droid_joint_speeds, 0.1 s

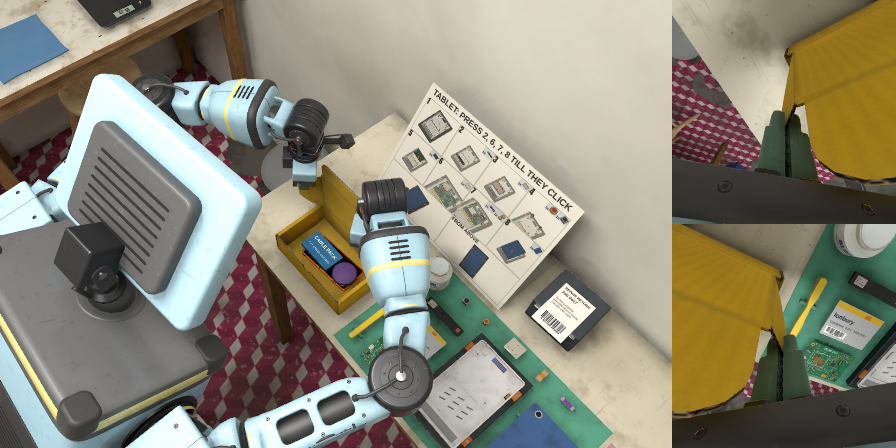R joints 124 23 -86 82 -87 101 21, 563 -126 161, -4 -7 -100, 61 -79 3, 2. L joints 124 22 -86 81 -87 101 20, 564 118 164, -3 8 -100, -64 -77 -4, 2. Torso joints 375. Base. Camera 146 -500 1261, 32 39 -86, 77 -64 0

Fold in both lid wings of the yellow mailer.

[0.10, 0.04, -0.11, 0.25, 0.09, -0.23, 1.38, 1.00, -0.02, 0.03, 0.05, 0.18, 0.03, -0.11, 1.35, 1.00, -0.007, 0.000, 0.000, 0.00]
